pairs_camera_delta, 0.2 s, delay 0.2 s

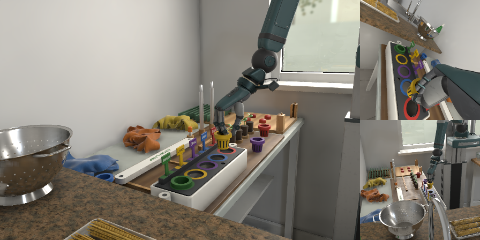R 150 37 893, 5 97 26, -99 8 -12, 6, tips 15 34 124, 21 55 125, 5 56 125. Base. Camera 427, -4 -97 -26

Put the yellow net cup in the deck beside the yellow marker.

position x=-59 y=+19 z=-79 rotation rx=-0.5 ry=-6.4 rz=-1.3 grip=-6 thumb thumb_x=+1 thumb_y=+7 thumb_z=-2 index index_x=+0 index_y=-5 index_z=-2 middle middle_x=+0 middle_y=-3 middle_z=-1 | base forward=+0 left=+0 turn_left=+0.0
